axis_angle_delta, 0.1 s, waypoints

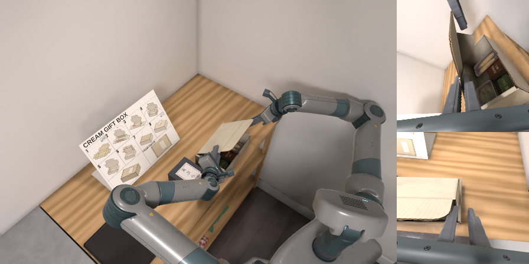R 646 -271 163, 50 21 -84, 29 -95 -6, 22. L 613 -50 148, 67 -66 -33, -61 -24 -75, 7. Base. Camera 33 422 1182, 53 -34 -77, -54 -84 0

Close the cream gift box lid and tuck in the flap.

right position: 1.2 -1.3 2.6; rotation: -0.02 0.93 0.36 4.5
left position: 0.0 0.0 -0.1; rotation: -0.48 0.87 -0.10 0.4; gripper: 0.4
base: 0.0 0.0 0.0
